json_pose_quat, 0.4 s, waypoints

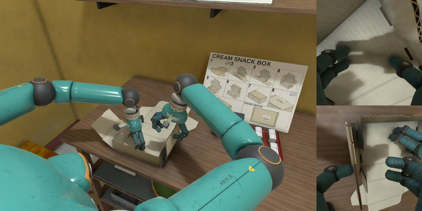R 501 -105 127, 0 27 -96, 2 96 27, 47, tips 0 -32 132, 12 32 130, -12 32 130. L 508 46 15, 0 0 -100, 66 75 0, 66, tips 0 42 142, 12 -41 142, -12 -41 143. Base. Camera -14 -330 676, 72 36 -59, 42 -91 -4
{"right": {"position": [0.501, -0.105, 0.127], "rotation": [0.000, -0.010, -0.990, -0.138], "gripper": 0.047, "thumb": [0.000, -0.032, 0.132], "index": [0.012, 0.032, 0.130], "middle": [-0.012, 0.032, 0.130]}, "left": {"position": [0.508, 0.046, 0.015], "rotation": [0.001, -0.355, -0.935, 0.001], "gripper": 0.066, "thumb": [0.000, 0.042, 0.142], "index": [0.012, -0.041, 0.142], "middle": [-0.012, -0.041, 0.143]}, "base": [0.000, 0.000, 0.000]}

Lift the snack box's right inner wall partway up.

{"right": {"position": [0.502, -0.177, 0.115], "rotation": [0.001, -0.009, -0.990, -0.138], "gripper": 0.048, "thumb": [0.000, -0.033, 0.131], "index": [0.012, 0.033, 0.131], "middle": [-0.012, 0.033, 0.131]}, "left": {"position": [0.507, 0.047, -0.002], "rotation": [0.006, -0.353, -0.936, -0.001], "gripper": 0.064, "thumb": [0.000, 0.040, 0.143], "index": [0.012, -0.038, 0.143], "middle": [-0.012, -0.044, 0.144]}}
